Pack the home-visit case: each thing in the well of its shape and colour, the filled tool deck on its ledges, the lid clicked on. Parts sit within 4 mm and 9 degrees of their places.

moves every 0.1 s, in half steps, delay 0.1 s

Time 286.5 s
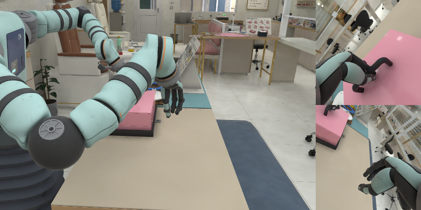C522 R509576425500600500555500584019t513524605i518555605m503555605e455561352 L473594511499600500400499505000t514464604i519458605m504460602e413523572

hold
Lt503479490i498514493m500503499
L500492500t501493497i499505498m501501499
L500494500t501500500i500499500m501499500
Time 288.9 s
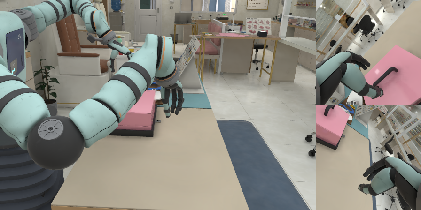C522 R508576425500600500555500584019t513524605i518555605m503555605e455561353 L465567510500600500400500505060t512497604i517425605m504425605e404508574

hold
hold
hold
hold
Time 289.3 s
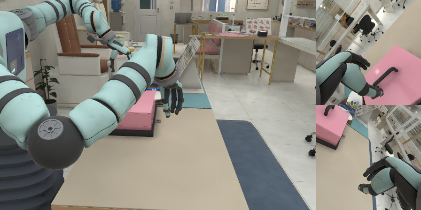C522 R508576425500600500555500584019t513524605i518555605m503555605e455561353 L465567510500600500400500505060t512497604i517425605m504425605e404508574

done
